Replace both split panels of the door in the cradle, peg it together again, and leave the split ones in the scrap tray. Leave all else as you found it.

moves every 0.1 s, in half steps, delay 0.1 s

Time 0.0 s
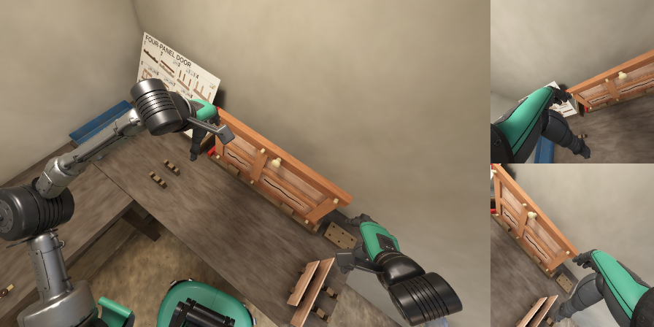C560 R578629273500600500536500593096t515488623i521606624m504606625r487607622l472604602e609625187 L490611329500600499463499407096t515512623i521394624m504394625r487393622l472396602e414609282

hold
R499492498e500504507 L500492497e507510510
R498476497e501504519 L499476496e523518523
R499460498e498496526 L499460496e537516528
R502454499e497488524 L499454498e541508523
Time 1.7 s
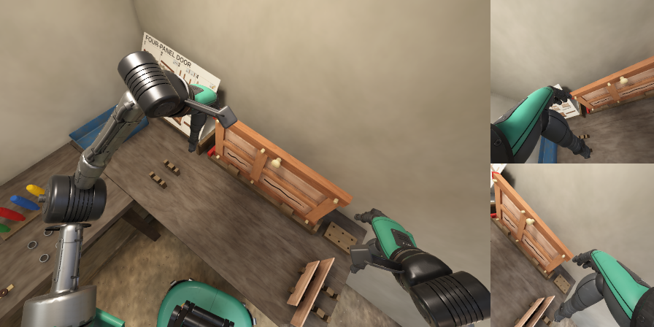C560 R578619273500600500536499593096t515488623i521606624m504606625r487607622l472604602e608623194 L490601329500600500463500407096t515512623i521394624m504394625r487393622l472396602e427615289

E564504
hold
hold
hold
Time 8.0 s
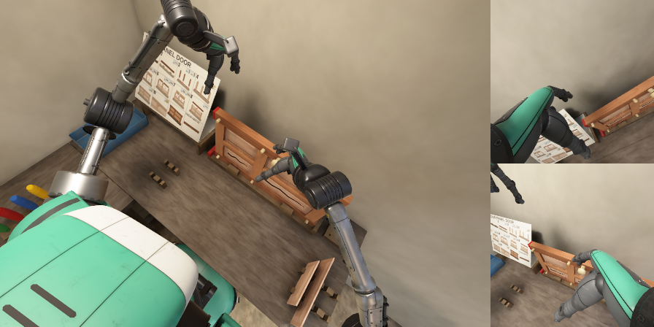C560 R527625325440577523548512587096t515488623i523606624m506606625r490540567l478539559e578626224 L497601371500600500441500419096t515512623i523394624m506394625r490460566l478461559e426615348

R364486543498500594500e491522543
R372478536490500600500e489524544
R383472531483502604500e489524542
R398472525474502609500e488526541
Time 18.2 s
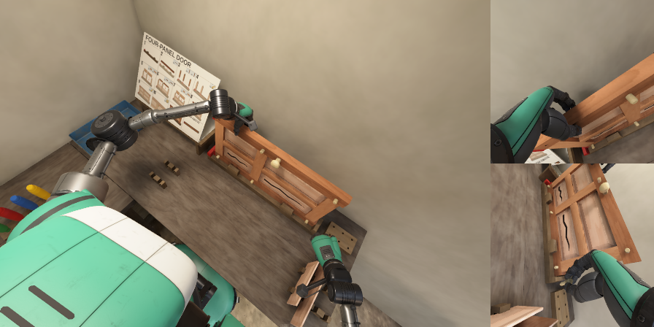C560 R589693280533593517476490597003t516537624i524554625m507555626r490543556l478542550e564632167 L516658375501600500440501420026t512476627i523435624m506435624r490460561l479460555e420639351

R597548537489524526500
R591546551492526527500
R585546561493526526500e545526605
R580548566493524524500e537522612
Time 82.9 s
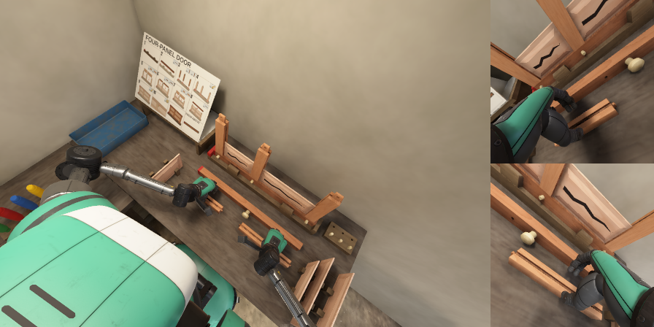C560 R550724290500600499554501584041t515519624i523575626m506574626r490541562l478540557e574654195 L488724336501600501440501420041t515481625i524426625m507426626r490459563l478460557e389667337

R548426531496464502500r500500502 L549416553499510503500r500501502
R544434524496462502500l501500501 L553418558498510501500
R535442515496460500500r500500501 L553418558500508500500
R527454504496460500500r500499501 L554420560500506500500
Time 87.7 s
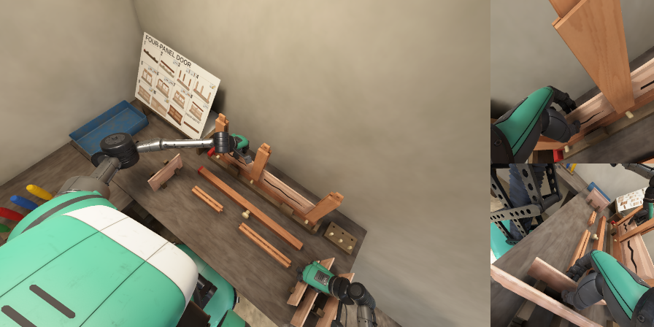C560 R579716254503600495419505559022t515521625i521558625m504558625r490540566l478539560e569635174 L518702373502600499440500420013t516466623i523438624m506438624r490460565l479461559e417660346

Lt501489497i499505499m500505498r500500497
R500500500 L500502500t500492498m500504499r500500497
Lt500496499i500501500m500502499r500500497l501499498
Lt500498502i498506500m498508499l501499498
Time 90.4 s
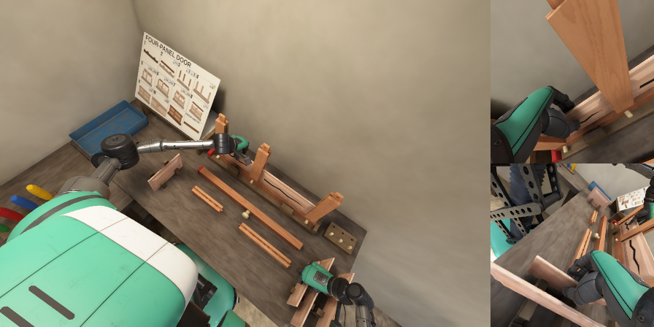C560 R579718254503600495419505559008t517528625i523551623m503551621r490540566l478539560e569635175 L518703373502600500440501420009t515465625i521441624m504441624r490460560l479460554e418660346

hold
R498492501 L498488501
R498484501 L498472501
R498478501 L500446500500500500500
R500478500 L500428500
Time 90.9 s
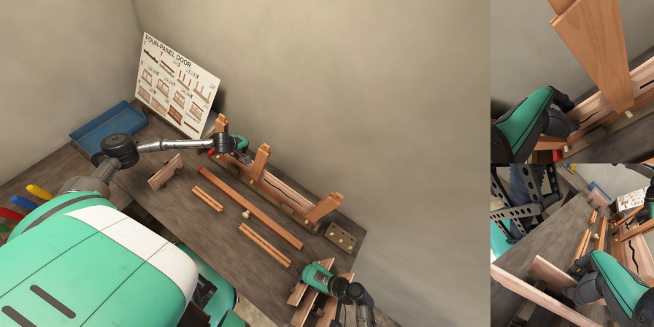C560 R579716254503600495419505559008t517528625i523551623m503551621r490540566l478539560e569635175 L518701373501600499440500420009t515465625i521441624m504441624r490460560l479460554e417660346

R499472498 L500414500e507464512
R497466499 L498412501e507462512
R498454501 L498410501e510464510
R500448500 L497410499e514466509
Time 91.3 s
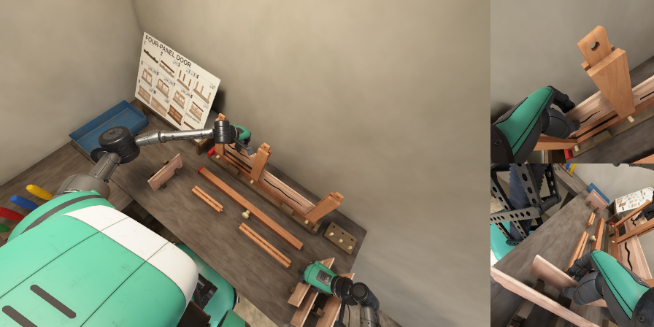C560 R579711254503600495419505559008t517528625i523551623m503551621r490540566l478539560e568634173 L518685373501600499440500420009t515465625i521441624m504441624r490460560l479460554e419653348

R500454500 L497410499e515464508
R499466498 L497410499e517462507
R500480500 L497410499e516462505
L498410501e520460503
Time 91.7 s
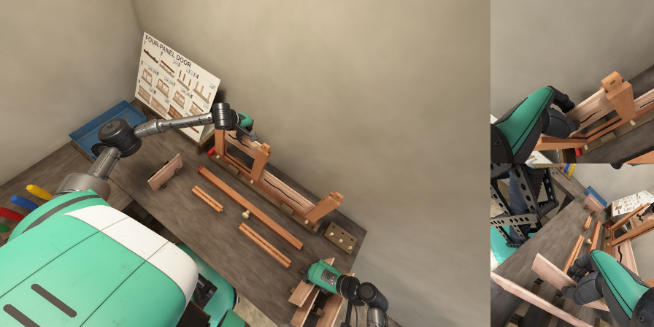C560 R579702254503600495419506559008t518528625i523551623m503550620r490540566l478539560e567632171 L518666374501600499440500420009t515465625i521441624m504441624r490460560l479460554e422646350

L500412500e522458502
R499500498 L499412498
L497412499
L497416499
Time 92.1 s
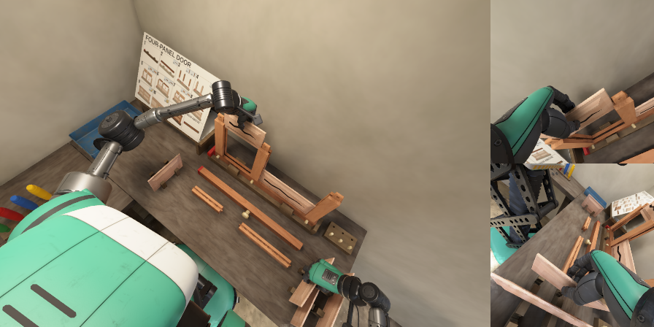C560 R579701254503600495419505559008t518528625i523551623m503550620r490540566l478539560e567632171 L518648374501600499440500420009t515465625i521441624m504441624r490460560l479460554e426637350

L497434499
L500454500
L500476500
hold
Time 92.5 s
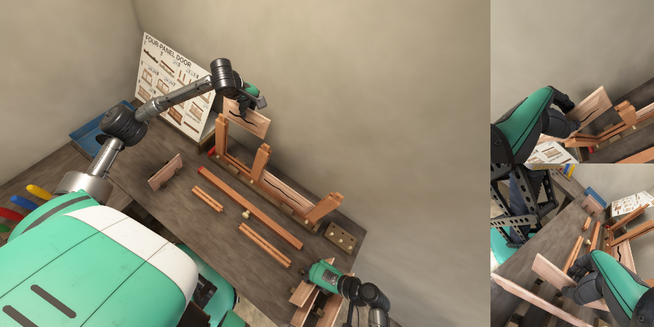C560 R579701254503600495419505559008t518528625i523551623m503550620r490540566l478539560e567632171 L517634374501600499440500420009t516465625i521440625m504442623r490460560l479460554e430630350

hold
R492490515500504500500 L488498486
R486480533498508501500 L476498472
R477466555496512502500 L458500463499504503500
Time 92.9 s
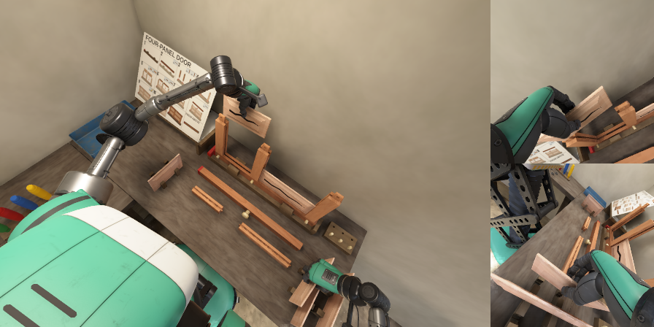C560 R579701255503600495420505560008t518528625i523551623m503550620r490540566l478539560e567632172 L517633373501600499440500420009t516465625i521440625m504442623r490460560l479460554e430630350

R470456575496516502500 L443508465498508505500
R463448588496520502500 L426522489497516511500e435516505
R462448590496522502500 L414536516495526516500e422518503
R461448593495524503500e528512565 L407544534494532519500e418520498
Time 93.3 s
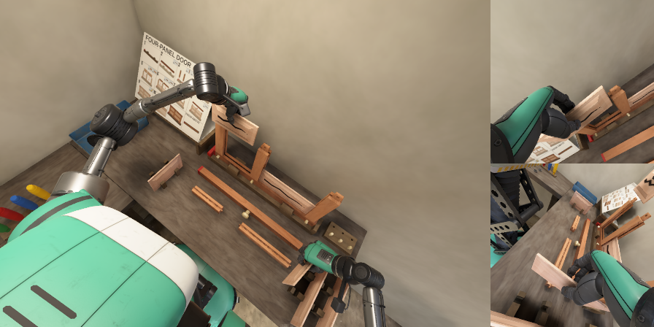C560 R573692269501600492427506568008t518528625i523551623m503550620r490540566l478539560e571636179 L506635367497600499436498423009t516465625i521440625m504442623r490460560l479460554e420633351

R459448594495524503500e527506572 L406546536494532519500
R460446591496524500500 L408542535494532519500
R458450588496526500500 L407542534494530519500
R457450589496528500500 L406544532496530518500
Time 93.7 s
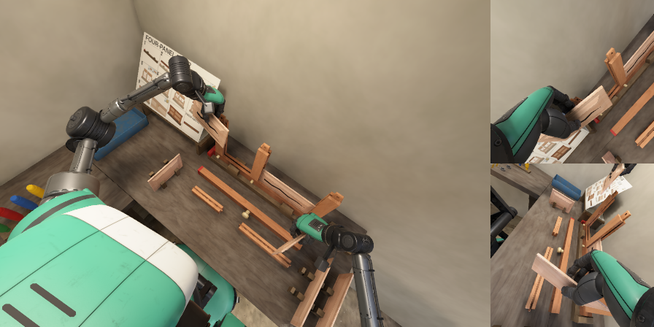C560 R565682289498599487440509579008t518528625i523551623m503550620r490540566l478539560e577638194 L486644374484599498421486440009t516465625i521440625m504442623r490460560l479460554e403637350

R456450591496528502500 L407544534496530518500
R456452591496530500500 L409544533496530518500
R453454591496532500500e500480590 L409544533496530518500
R449456588496534497500e494472591 L409544533496530518500
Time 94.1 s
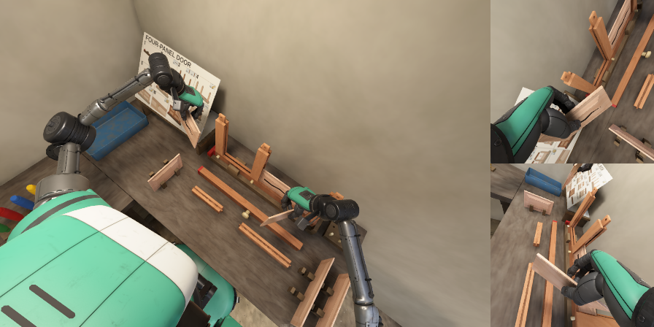C560 R556672308496599484457513589008t518528625i523551623m503550620r490540566l478539560e579638213 L466654381471596500413473459009t516465625i521440625m504442623r490460560l479460554e389639345

R448456586496536497500e487470591 L406544532496530518500
R446454585496536497500e479468593 L406544532496530518500
R444452582498536496500e472464592 L408544531496528518500
R443450580498538496500e465464589 L408546531496528518500
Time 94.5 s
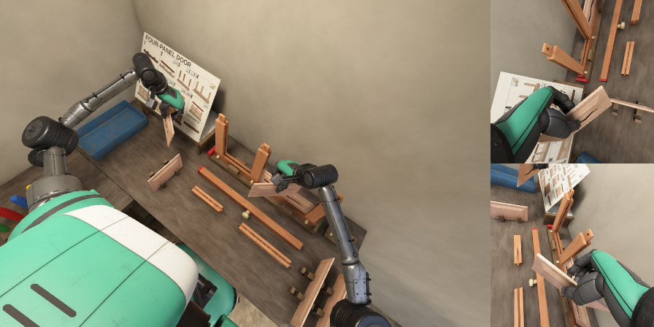C560 R545662326493598482481516597008t518528625i523551623m503550620r490540566l478539560e577631233 L445663388459591505410461480009t516465625i521440625m504442623r490460560l479460554e379639340

R442446578499538498500e457456586 L408546531496528518500
R442444578501538497500 L408546531498528517500
R443442576501538497500 L408544531498528517500
R441444572501538497500 L407544529497528515500
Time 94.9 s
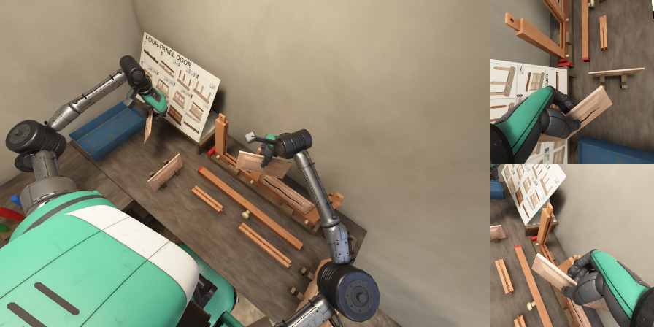C560 R533652343491598483509518598008t518528625i523551623m503550620r490540566l478539560e567623251 L426673395450586512414449499009t516465625i521440625m504442623r490460560l479460554e372639336

R441442572501536497500 L407544529495526516500
R440440570503536496500 L407546529496526518500
R444444570501536497500e395452562 L409546528498528517500
R467460574501530497500e387454556 L407546529497528515500
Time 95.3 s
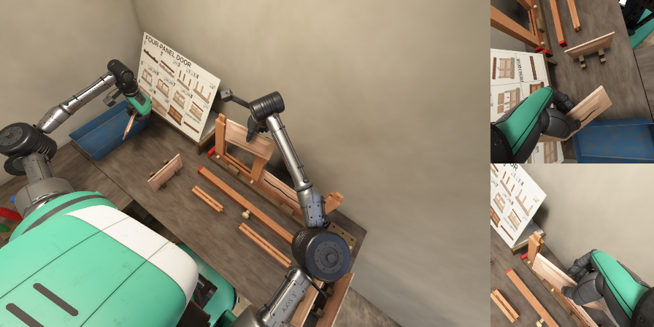C560 R520640359489598486535517592008t518528625i523551623m503550620r490540566l478539560e550613267 L406683402443580520422440517009t516465625i521440625m504442623r490460560l479460554e368638333

R490476575502522499500e385472548 L407544529497528515500
R513494559504512498500 L409548528498528517500
R523506540 L409546530498526517500
R519506519 L409544528498526517500
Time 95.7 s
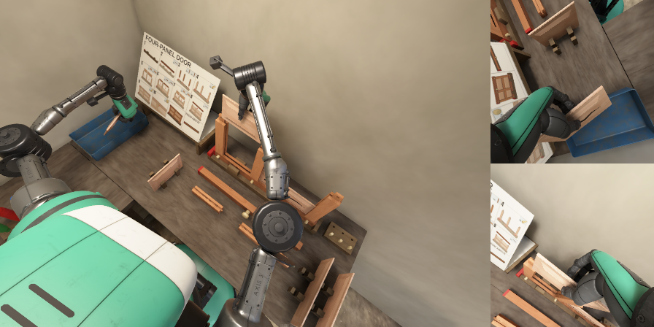C560 R516634374488599489550516585008t518528625i523551623m503549620r490540566l478539560e528607278 L385693409439574530434432534009t516465625i521440625m504442623r490460560l479460554e367638331

L410542527497526515500
R502498499 L414542530498522513500
L424540531498516510500
L445530529
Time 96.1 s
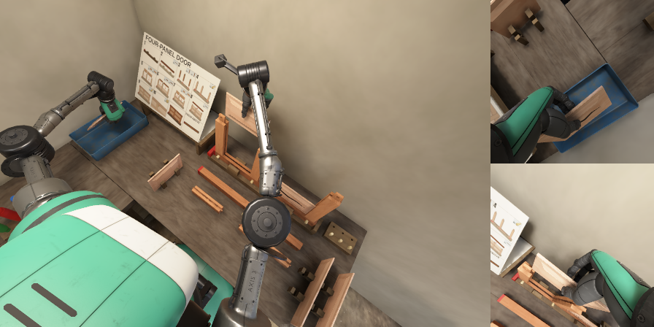C560 R519635376488599490551515585008t518528625i523551623m503549620r490540566l478539560e524608279 L366703416438568539449427546009t516465625i521440625m504442623r490460560l479460554e368640332

L467520522501504502500
L486508512
hold
hold
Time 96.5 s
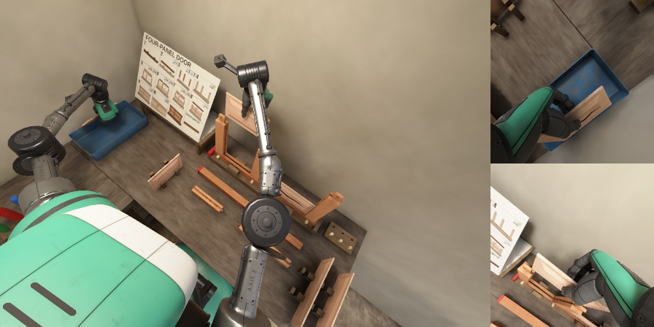C560 R519635377488599490551515585008t518528625i523551623m503549620r490540566l478539560e524608279 L357708421438567541453426548009t516465625i521440625m504442623r490460560l479460554e372644335

hold
hold
hold
R501498497
R502498495
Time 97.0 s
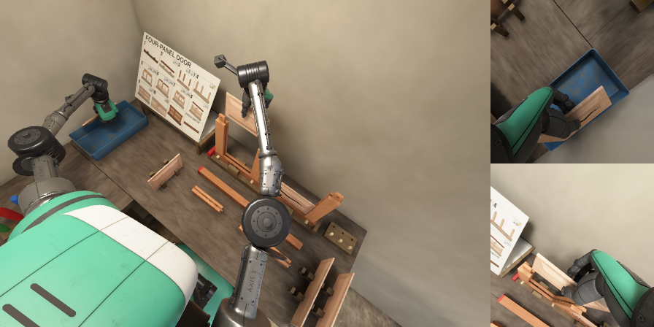C560 R519635377488599490550515585008t518528625i523551623m503549620r490540566l478539560e524608279 L357708420438567541453426548009t516465625i521440625m504442623r490460560l479460554e372644335

hold
hold
hold
R500496496504500507500 L503512505496502502500
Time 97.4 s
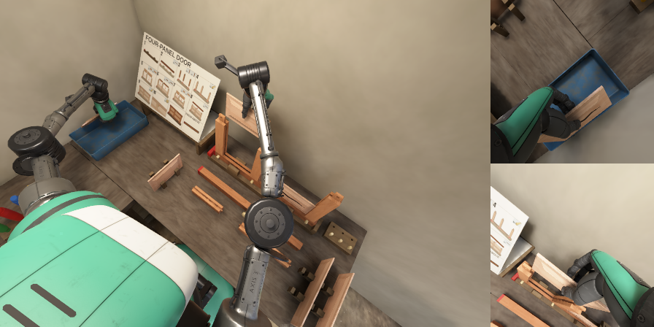C560 R519635376488599490551515585008t518528625i523551623m503549620r490540566l478539560e525608279 L358708420438567541453426548009t516465625i521440625m504442623r490460560l479460554e372644335

R502494492507500512500 L505528509494502501500
R507502492506500511500 L506544506494502501500
R506512494 L503552501
R506514494 L499552498
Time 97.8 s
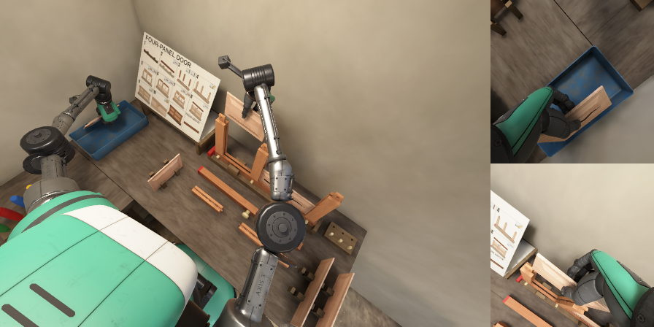C560 R519635375483598493550515586008t518528625i523551623m503549620r490540566l478539560e532609277 L358713422438568540453428551009t516465625i521440625m504442623r490460560l479460554e377647338

R505510493 L499542498
R504510495 L500530500
R501514497499500498500 L502520499
R496520502497500495500 L502510499
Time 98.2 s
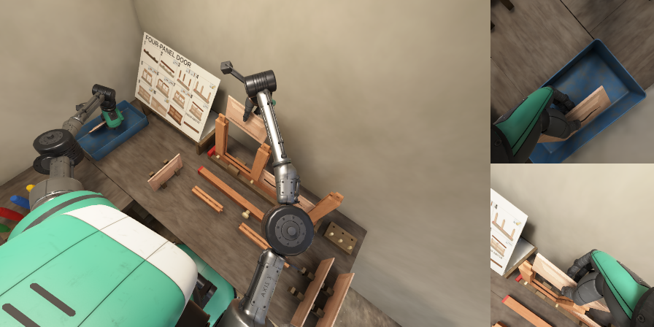C560 R520638374482598493550515586008t518528625i523551623m503549620r490540566l478539560e535610276 L358723422438568540454428551009t516465625i521440625m504442623r490460560l479460554e380651339

R493522504494500492500 L499502498
R491520505494500492500
R493516504496500493500
R496508502
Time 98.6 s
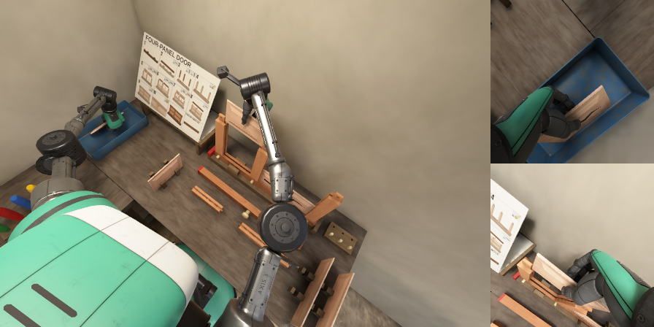C560 R519643375487599490550516585008t518528625i523551623m503549620r490540566l478539560e532612278 L358724422438568540454427551009t516465625i521440625m504442623r490460560l479460554e381652339

R500502500
L502498499
hold
L500500500t501487496i500506498m500506497
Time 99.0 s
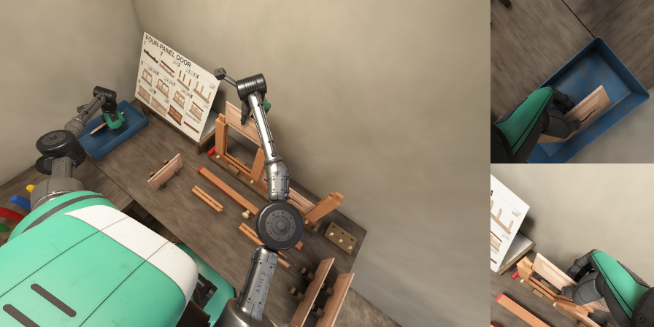C560 R519644375488599489551515585008t518528625i523551623m503549620r490540566l478539560e531612278 L358724422438568540454427551009t516465625i521440625m504442623r490460560l479460554e381652339

R499500498 L502500499499500498500t500495499i500502499m500502499
L504500495498500496500t500501500i500499500m500499500
R502504499 L511500492495500491500t500501500i500499500m500499500
R502506499 L516500487492500489500t500502500i500499500m500498500e502492504
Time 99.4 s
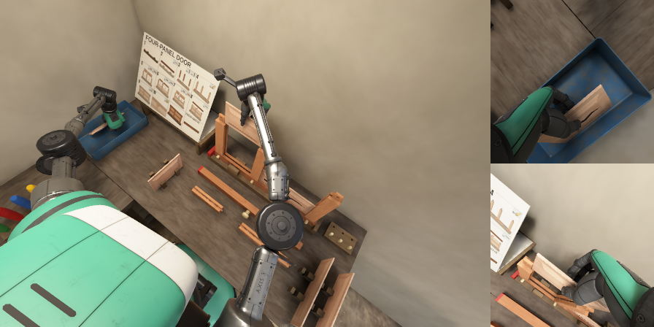C560 R519644375489599489550515585008t518528625i523551623m503549620r490540566l478539560e531612278 L359725421439569539453429552012t517466625i521438625m504440624r490460560l479460554e381652339

R501510497 L518490486492500489500t500502500i500498500m500498500
R501510497 L516474487494500492500t500507499i500494500m500494500r500500501l500500501
L517452484t499513499i501486500m501488501r500500502l500501502
L518436486499500498500t499516499i502480500m501481501l500500503
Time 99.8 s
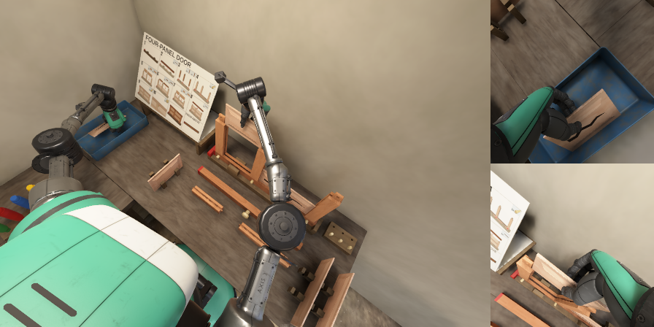C560 R519647375488599489551515585008t518528625i523551623m503550620r490540566l478539560e533613278 L363722418444575535448435556021t516471625i521433625m504435624r490460560l479460554e380650339

L513440486t499513500m502485501r500500502l500500503
L509456491i501495500m501493500r500500502l500500502
L504478495i501503500m501500500r500500502l500500502
Lr500500502
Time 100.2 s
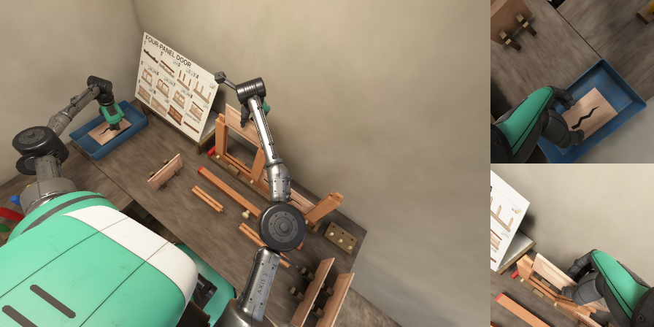C560 R519646375488599489551515585008t518528625i523551623m503550620r490540566l478539560e533613278 L365711416445575536448435555052t515485624i523417625m506419625r490460563l478460558e373644336

Lr500500502l500500501
Lr500500502l500501501
R499500498
R499516498
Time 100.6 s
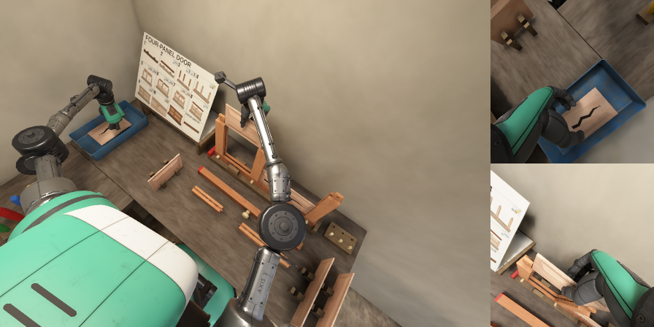C560 R519647375488599489550515585008t518528625i523551623m503550620r490540566l478539560e533613278 L365711416445575535448435556051t515486624i524420625m506420625r490460566l478461559e373644336

R500538500e512512498
R500564500e520520496
R502582499
R502592499
